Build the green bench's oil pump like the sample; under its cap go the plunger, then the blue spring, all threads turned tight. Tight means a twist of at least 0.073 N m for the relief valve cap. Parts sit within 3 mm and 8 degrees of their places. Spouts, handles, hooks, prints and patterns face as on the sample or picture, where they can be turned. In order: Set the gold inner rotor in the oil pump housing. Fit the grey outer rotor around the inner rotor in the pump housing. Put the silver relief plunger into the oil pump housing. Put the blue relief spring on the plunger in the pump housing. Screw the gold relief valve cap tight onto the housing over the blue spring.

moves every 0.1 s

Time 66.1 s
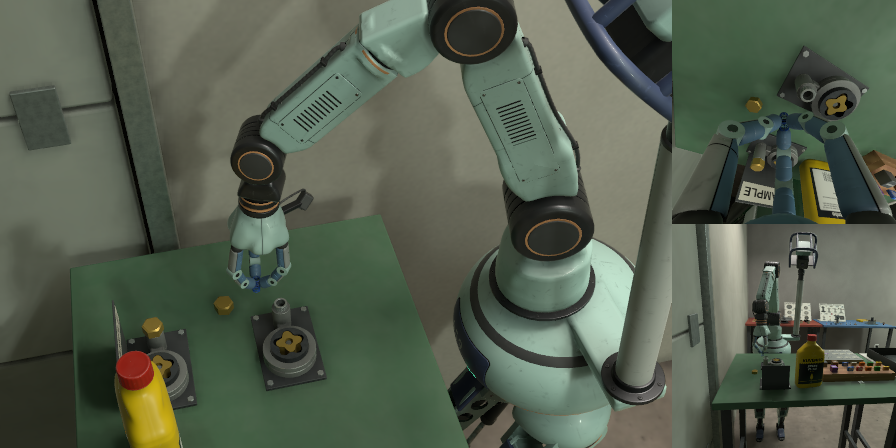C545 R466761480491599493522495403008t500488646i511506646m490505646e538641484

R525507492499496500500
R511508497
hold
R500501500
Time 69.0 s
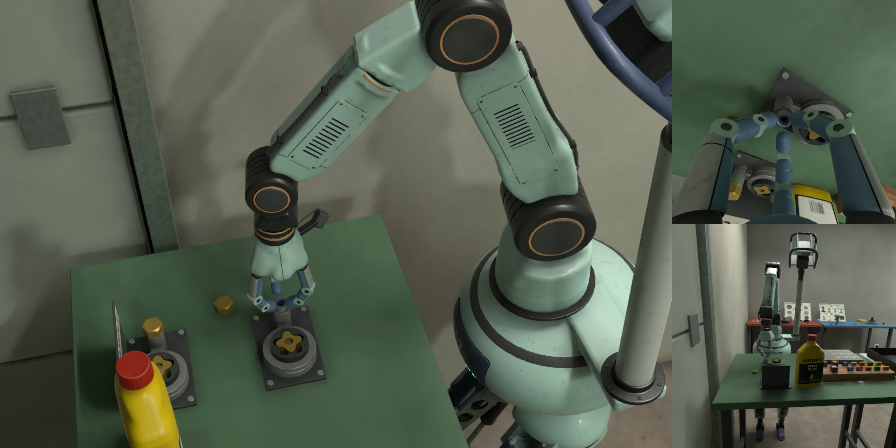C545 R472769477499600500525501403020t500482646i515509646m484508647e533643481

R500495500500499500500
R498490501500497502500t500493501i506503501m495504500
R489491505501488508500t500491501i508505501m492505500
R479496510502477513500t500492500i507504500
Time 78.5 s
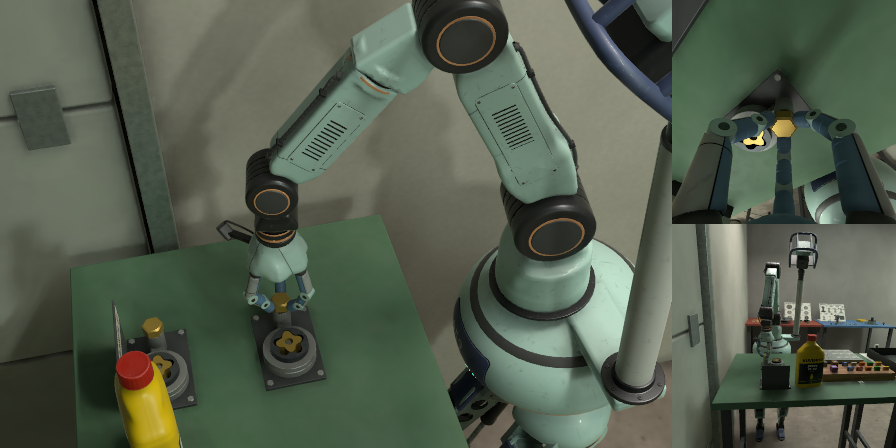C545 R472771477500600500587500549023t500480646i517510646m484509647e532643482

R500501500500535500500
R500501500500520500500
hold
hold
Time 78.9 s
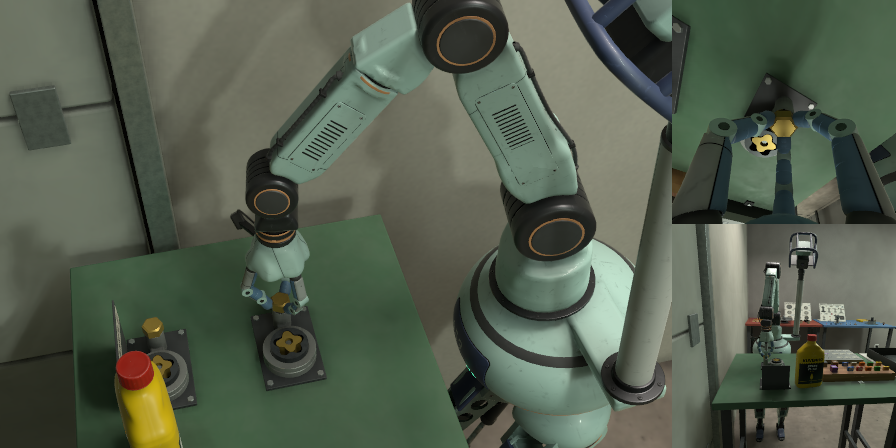C545 R473771477500600500596500526024t500479646i518510646m483510647e532643482

Rt500508497i491494496m510493495
Rt500503499i497498499m504498499
Rt500499500i501501500m499501500
Rt500497500i503502500m497502500
Rt500495500i504502500m496502500
Rt500493500i506503500m493504500
Rt500496500i504502500
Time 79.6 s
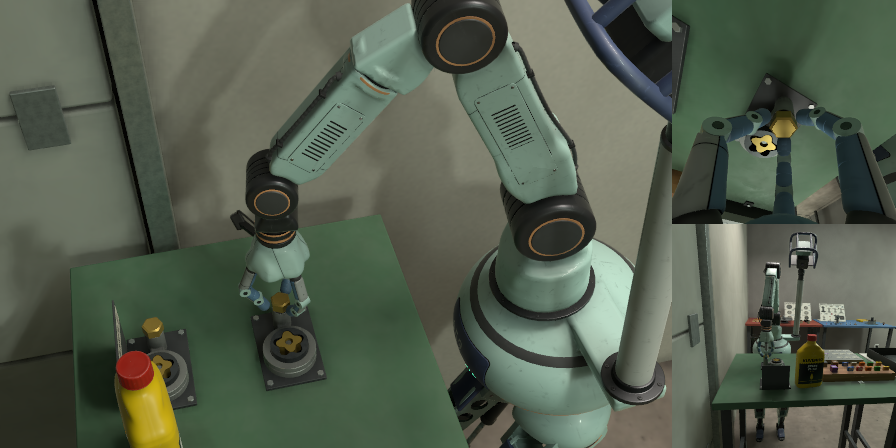C545 R473771477500600500596500527036t500473647i522513646m478513647e532643481

Rm497502500
R500500500500498500500
R500500500500486500500
R500500500500471500500
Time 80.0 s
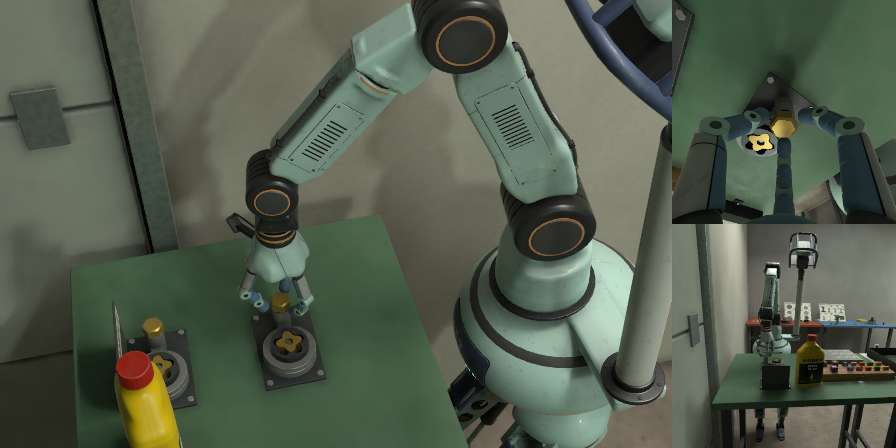C545 R473771477500600500591500541039t500472646i523513646m476514647e532643481

R500500500500458500500
R500500500500449500500
R500500500500445500500
R500500500500444500500
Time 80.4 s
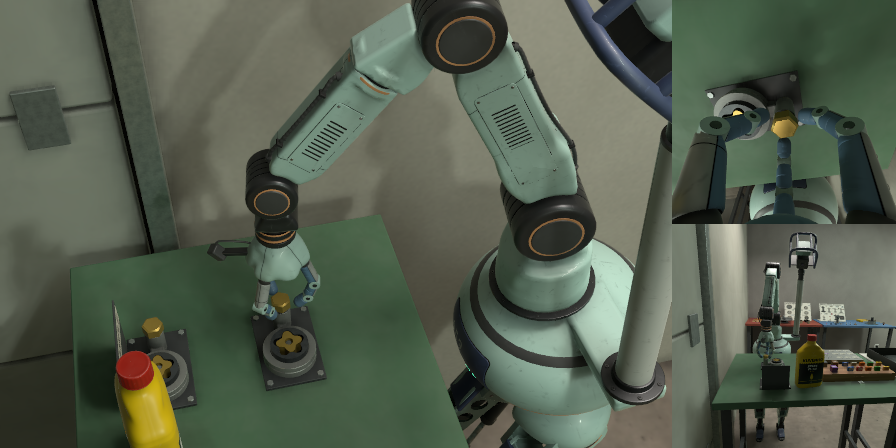C545 R473771477500600500537500593039t500472646i523513646m476514647e532643481

R500500500500444500500
R500500500500443500500
R500500500500443500500
R500500500500444500500
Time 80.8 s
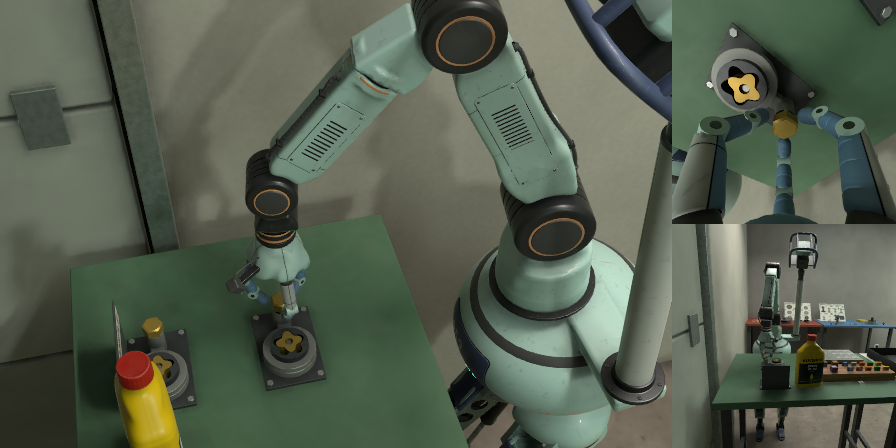C545 R473771477500600500453500588039t500472646i523513646m476514647e532643481

R499500500501444500500
R499500500501444500500
R500500500500444500500
R500500500500444500500
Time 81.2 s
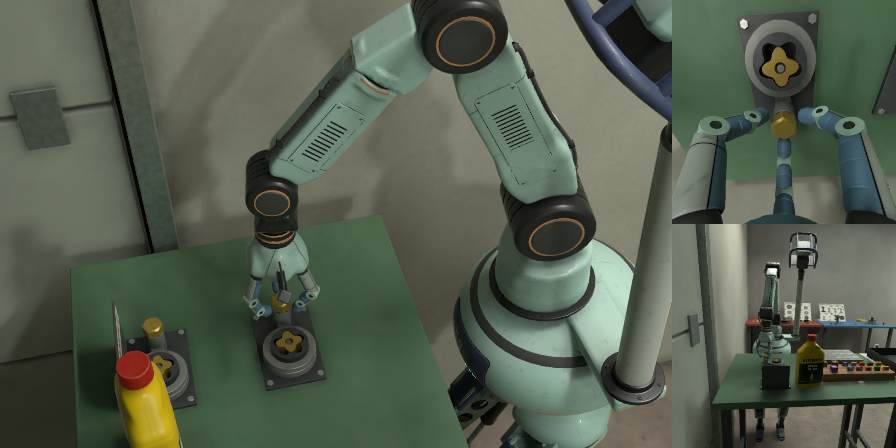C545 R472771477500600501403500523039t500472646i523513646m476514647e532643481

R500500500500444500500
R500500500500443500500
R500500500500444500500
R500500500501444500500
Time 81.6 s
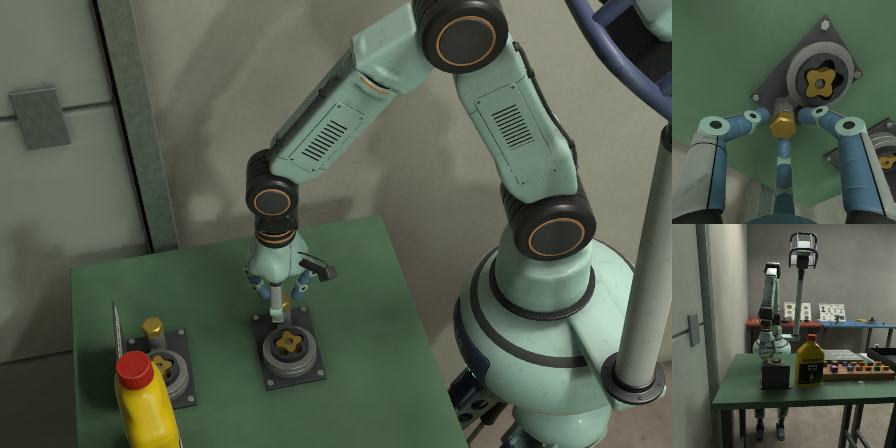C545 R472771477499600500419500442039t500472646i523513646m476514647e532643481

R500500500501444500500
R500500500500444499500
R500500500500443499500
R500501500500443500500
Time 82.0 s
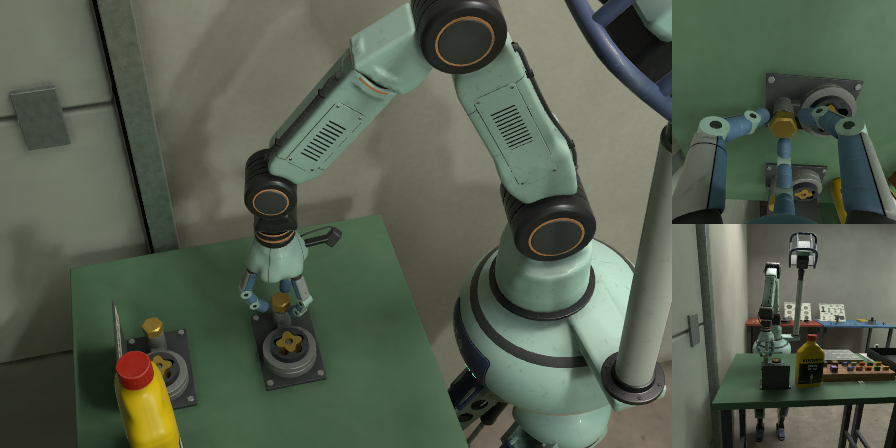C545 R472771477500600500491500400039t500472646i523513646m476514647e532643481

R500500500500444501500
R500500500501446500500
R500500500501454500500
R500500500500464500500t500505500i496498500m505497500
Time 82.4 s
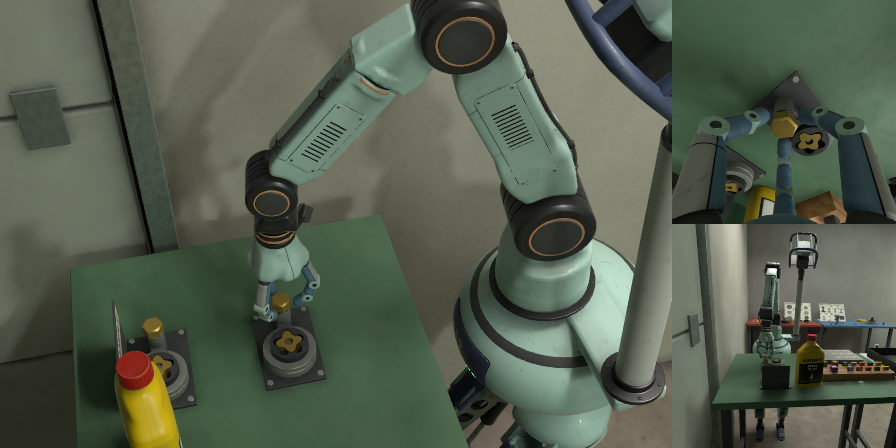C545 R472771477500600501561501421039t500473646i523513646m477514647e532643481

R500500500500480500500
Rt500505500
R500500500t500505500i496498500m505497499
R500500500500500500500t500505500i496498500m505497499
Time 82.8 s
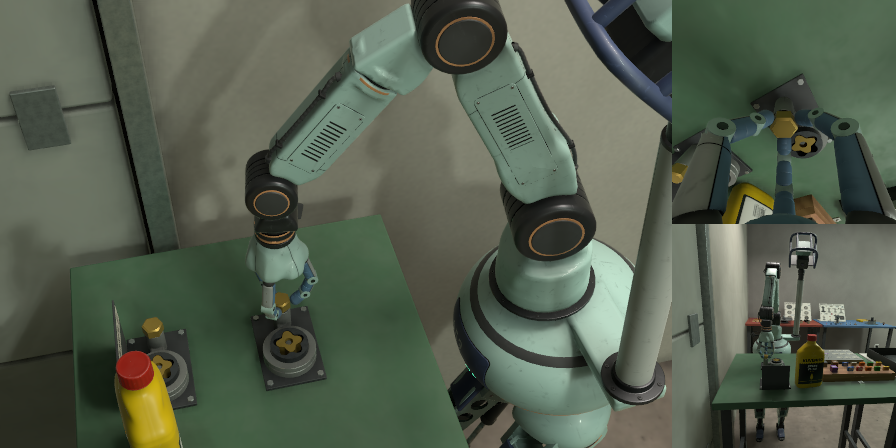C545 R472771477500600501570501429027t500479647i519511646m482511647e532643481

Rt500501500m505497500
Rt500501500i500499500m501499500
Rt500505498i495497498m506496497
Rt500510496i490494495m511494494
Rt500513494i486492493m514492492
R501500500500502500500t500512495
R501500500500514500500
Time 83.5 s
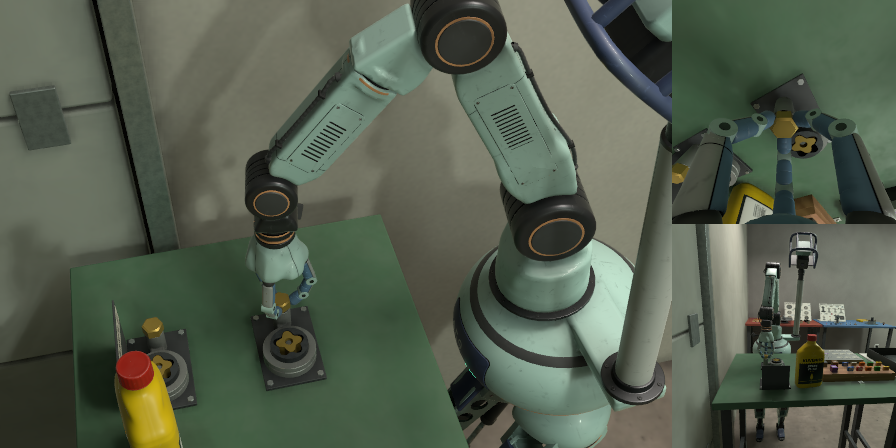C545 R472771477500600501569501428023t500480646i517510646m484510646e532643481

R500500500500529500500i488493494
R500500500500542500500t500511495
R501500500500552500500
R501500500499556500500
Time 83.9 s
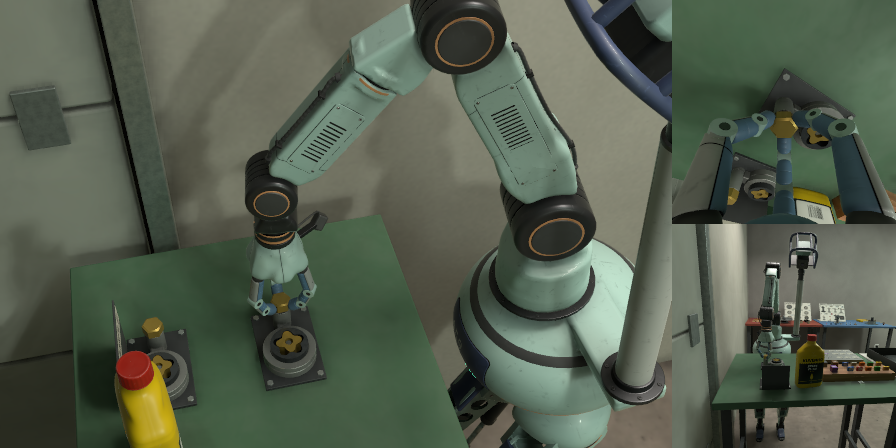C545 R472771477500600501517501401023t500480646i517510646m484510646e532643481

R501500500499556500500
R501500500500556500500
R501500500500556500500
R501500500500557500500
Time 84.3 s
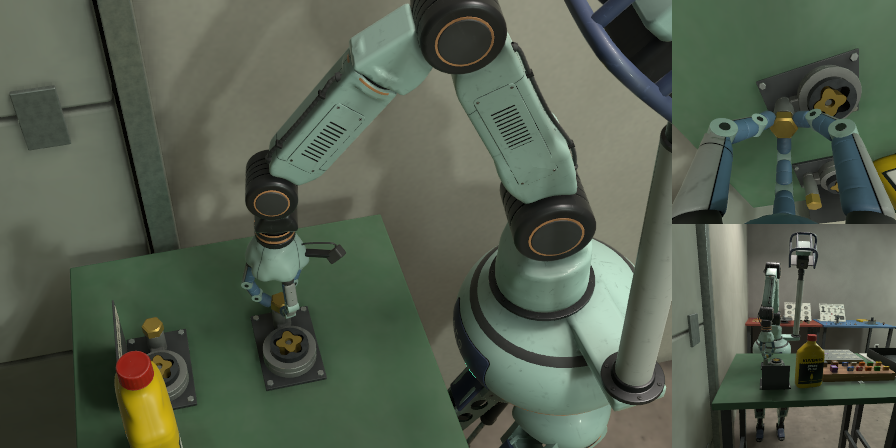C545 R472771478500600501436500423023t500480646i517510646m483510646e532643481

R501500500500556500500
R500500499499556500500
R500500499499556500500
R501500500500556500500
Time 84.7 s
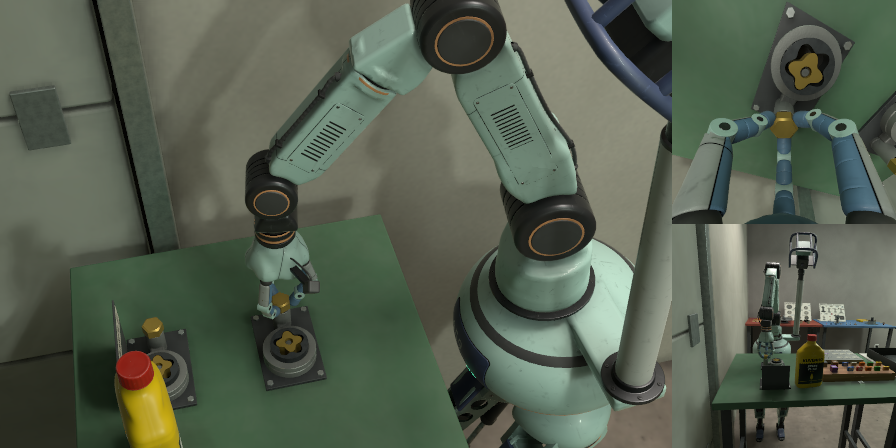C545 R472771478500600500400500497023t500481646i517510646m483510646e532644481

R500500499500557500500
R500500499500556500500
R500500500500556500500
R500500500500556501500
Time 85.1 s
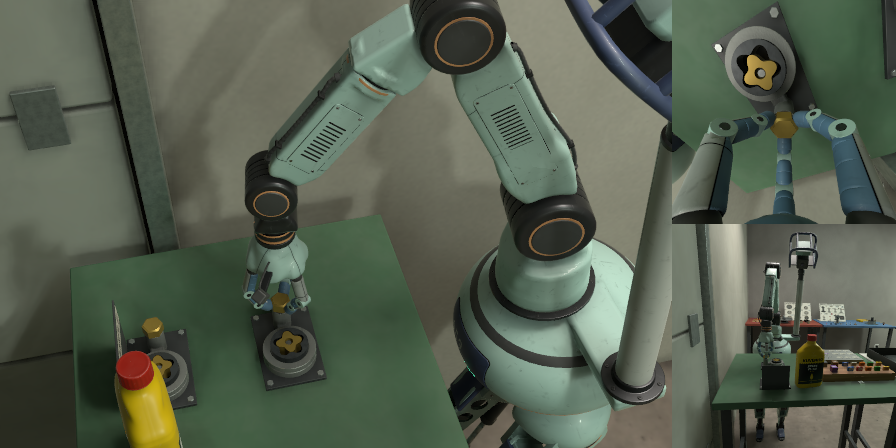C545 R472771478500600501433500574023t500481646i517510646m484510646e532644481

R500500500500556501500
R500499500499557500500
R500500500499557500500
R500500500500557500500
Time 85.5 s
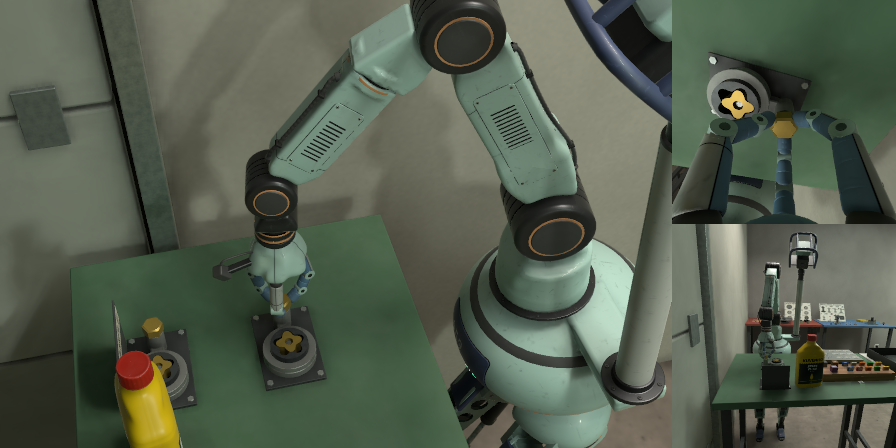C545 R472771478500600500512500599023t500481646i517510646m484510646e532644481

R500499500500556500500
R500500500500556500500
R500500500500554500500
R500500500500547500500
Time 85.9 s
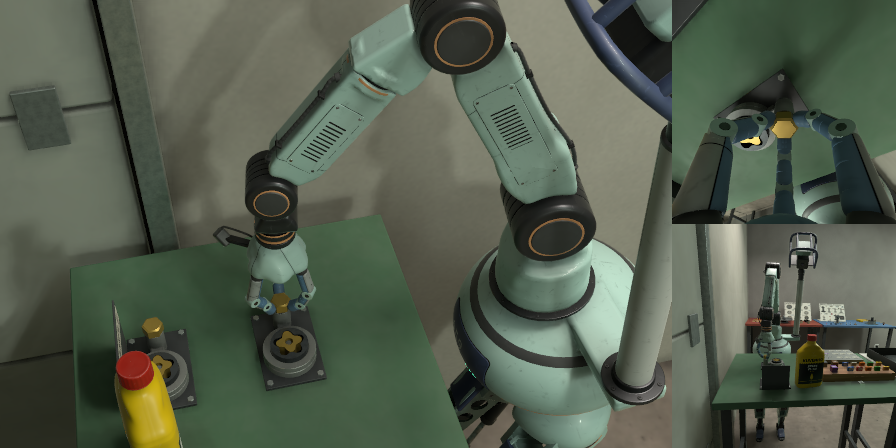C545 R472771477500600500582500557023t500481646i517510646m484510646e532644481

R500500500500536500500
R500499500500520500500m513491493
R500499500500507500500
Rt500507497i492495496m508493495
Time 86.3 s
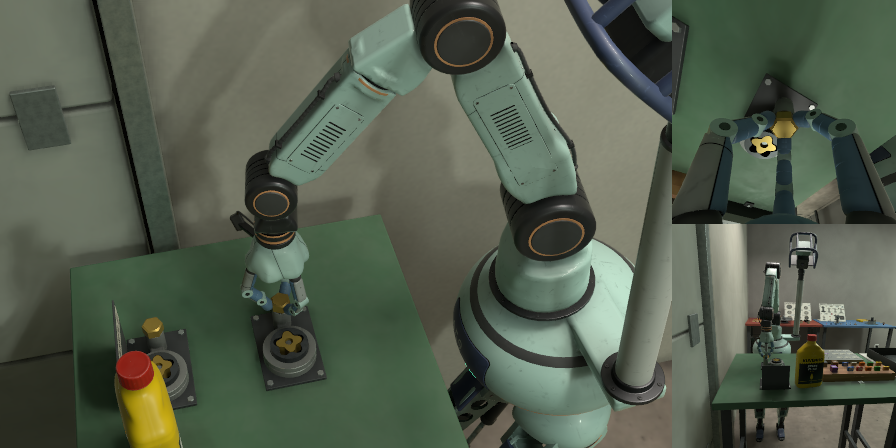C545 R472771477500600500597500526023t500481646i517510646m484510646e532644481

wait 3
Rt500504499i496497498m505497498
Rt500501500i500499500m501500500
R500500500t500498500i502501500m498501500
Rt500496500i503502500m496502500
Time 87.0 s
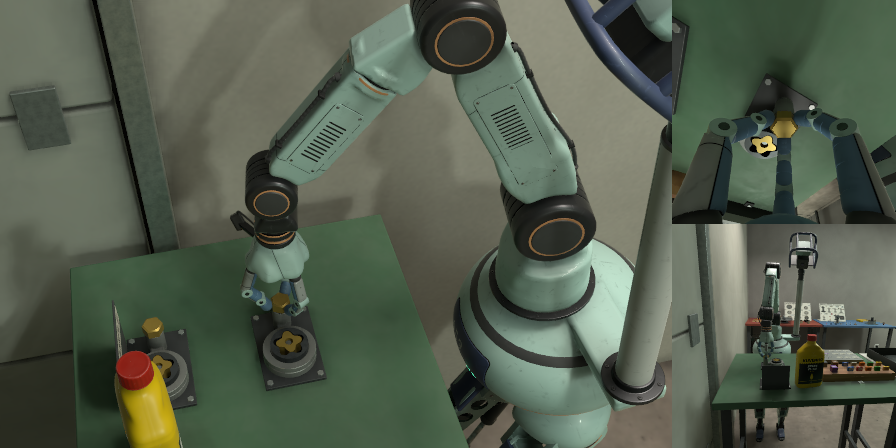C545 R472771477500600500596500526027t500478647i519511646m482511647e532644481

Rt500494500i505503500m494503500
Ri505503500
Ri503502500
hold
